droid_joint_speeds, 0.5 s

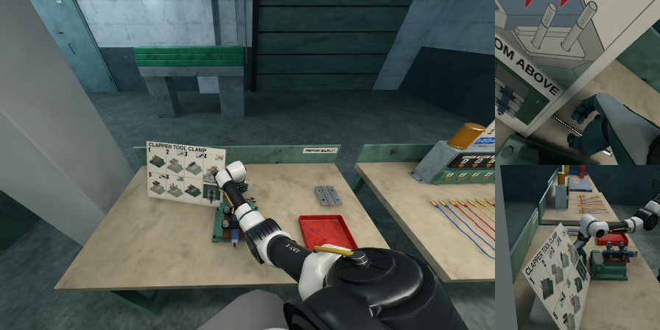R joints 35 5 58 -6 -80 37, 560 -295 876, -27 22 -94, 73 -59 -35, 26, tips 15 26 124, 24 67 125, 6 67 126, -10 40 66, -21 39 60. Torso joints 456. Base. Camera 64 -49 1568, 64 -41 -65, -53 -85 0

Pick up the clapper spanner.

[0.00, 0.00, -0.02, 0.00, 0.02, 0.00, 0.82, 0.000, 0.008, 0.000, 0.000, -0.009, 0.000, 0.000, -0.012, -0.003, 0.000, 0.000, 0.000, 0.000, 0.000, 0.000, 0.000, 0.000, 0.000, 0.000]
